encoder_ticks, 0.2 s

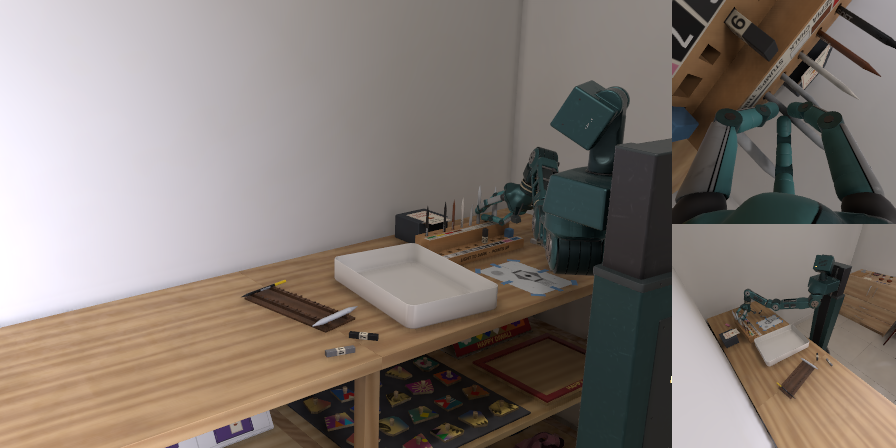R joints 39 76 46 19 -110 -57, 687 -291 107, 79 38 -48, 41 25 87, 9, tips 0 -16 152, 12 7 155, -7 4 152. Torso joints 388. Base. Camera -958 1201 747, 82 -49 -30, -51 -86 0
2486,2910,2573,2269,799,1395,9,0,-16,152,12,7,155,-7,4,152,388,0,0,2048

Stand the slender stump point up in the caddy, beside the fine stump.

2486,2901,2577,2268,804,1393,0,0,-16,153,1,1,150,5,-3,144,388,0,0,2048
